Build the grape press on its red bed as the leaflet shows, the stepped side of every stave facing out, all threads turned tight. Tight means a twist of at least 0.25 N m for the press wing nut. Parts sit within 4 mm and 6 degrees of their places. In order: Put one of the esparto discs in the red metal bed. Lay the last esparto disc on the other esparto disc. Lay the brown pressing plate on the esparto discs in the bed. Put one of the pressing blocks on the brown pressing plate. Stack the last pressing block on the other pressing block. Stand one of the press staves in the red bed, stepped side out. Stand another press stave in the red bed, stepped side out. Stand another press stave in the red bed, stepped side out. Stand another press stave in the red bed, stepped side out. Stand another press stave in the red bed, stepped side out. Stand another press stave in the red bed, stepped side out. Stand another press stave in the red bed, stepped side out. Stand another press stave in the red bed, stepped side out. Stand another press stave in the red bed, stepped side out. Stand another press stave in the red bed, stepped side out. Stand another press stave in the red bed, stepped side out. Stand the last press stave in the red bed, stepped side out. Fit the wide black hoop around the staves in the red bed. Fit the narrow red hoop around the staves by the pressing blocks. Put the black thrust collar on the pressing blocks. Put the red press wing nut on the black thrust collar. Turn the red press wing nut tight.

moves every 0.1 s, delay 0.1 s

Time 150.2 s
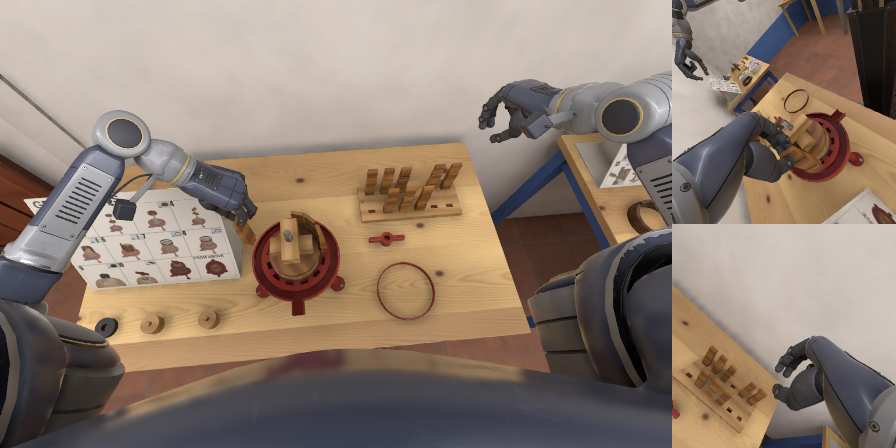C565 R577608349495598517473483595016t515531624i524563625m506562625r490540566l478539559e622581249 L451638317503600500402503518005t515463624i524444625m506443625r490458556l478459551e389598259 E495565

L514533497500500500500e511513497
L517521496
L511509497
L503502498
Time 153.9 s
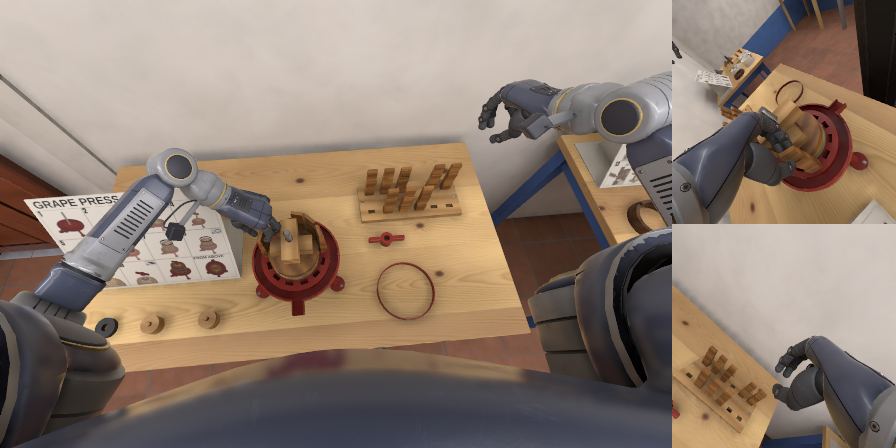C565 R577608349495598517473483595016t515531624i524563625m506562625r490540566l478539559e622582249 L457657317501600498402501518017t515469624i523438625m506438625r490458558l478459552e396607259 E495565

L500497499l501503504
L500485499r500500502l501501503
L500472499
L499462499r500500502e490487508
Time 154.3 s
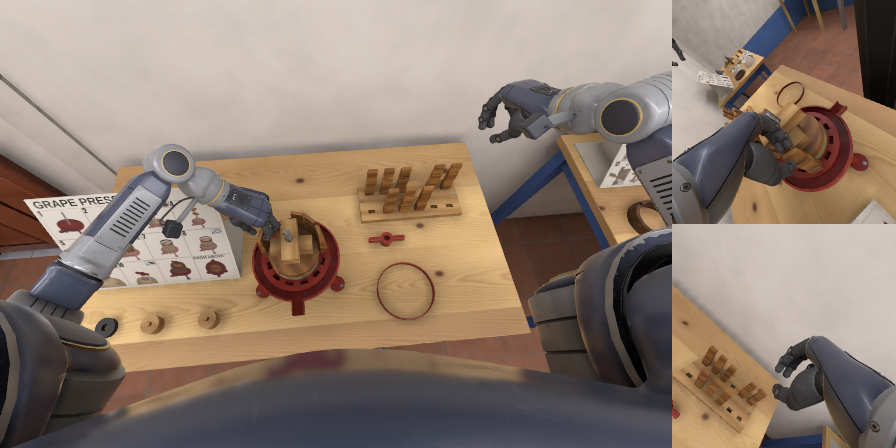C565 R577608349495598517473483595016t515531624i524563625m506562625r490540566l478539559e622582249 L458652317501600498402501518017t515469624i524437625m507437625r490459562l479461558e395606259 E495565

L499458499r500500502l500500501e489484510
L500463499500500499500l500500501e492487509
L500473499r500500502l500500501e495491508
L500485499r500501501
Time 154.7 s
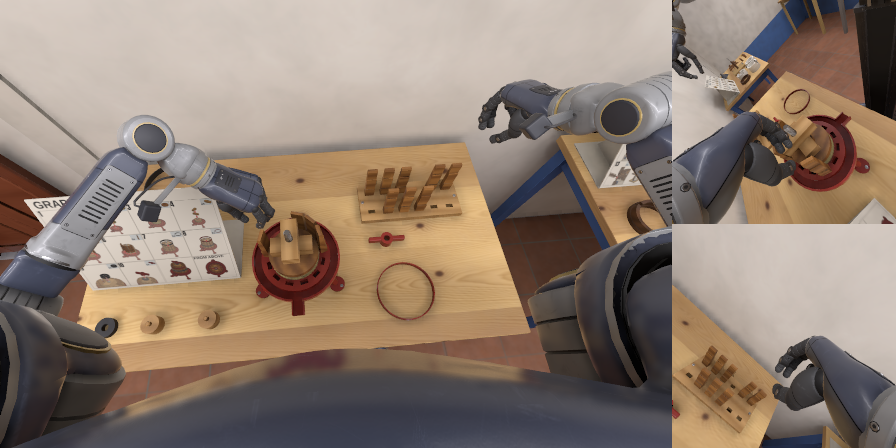C565 R577608349495598517473483595016t515531624i524563625m506562625r490540566l478539559e622581249 L458636317501600499402502517017t515469624i524437625m507437625r490459565l479461559e391600262 E495565

Lr500501501
hold
hold
B500497503
B499487512
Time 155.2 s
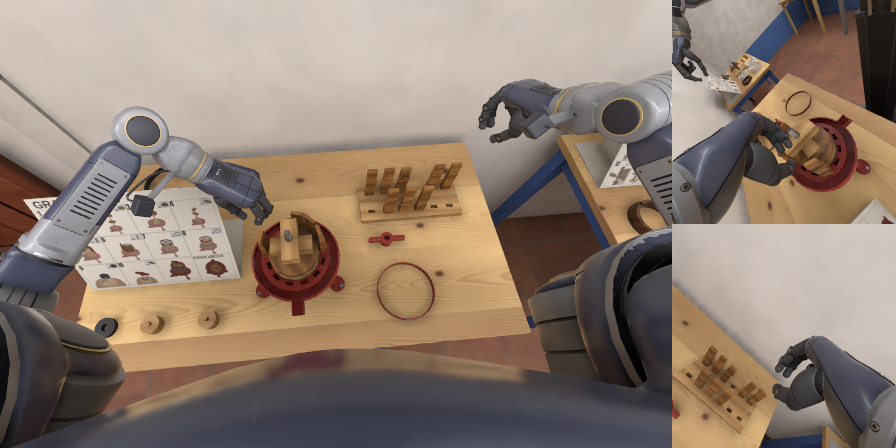C565 R577608349495598517473483595016t515531624i524563625m506562625r490540566l478539559e622581249 L458634317501600499402502517017t515469624i524437625m507437625r490460566l479461559e391599263 E495565

B497473525
B497461536
B497453544
B496448548
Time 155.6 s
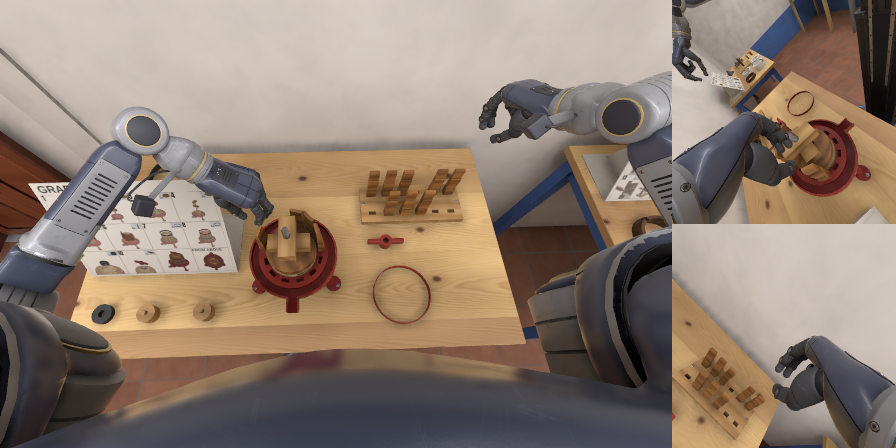C565 R578608349496598517473483595016t515531624i524563625m506562625r490540566l478539559e625581248 L459634317502600498402502517017t515469624i524437625m507437625r490460566l479461559e394599264 E495565

B496448549
B497453545
B498461537
B498472526
